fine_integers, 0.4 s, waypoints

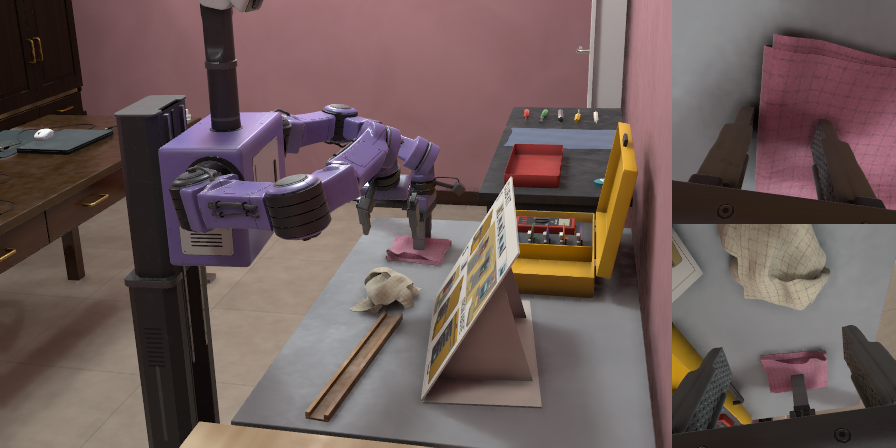R 390 -22 150, 4 37 -93, -100 10 0, 90. L 425 273 15, 0 0 -100, -15 -99 0, 48. Base. Camera 622 -1750 756, -19 93 -32, 98 18 -4
38983,-2167,14972,-19058,20962,3672,9041,42549,27280,1520,-31323,2398,9,4813,0,0,0

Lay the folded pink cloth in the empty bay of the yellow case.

38943,-2132,14949,-19059,20965,3677,9041,42541,27293,1285,-31320,2387,11,804,14,0,-1
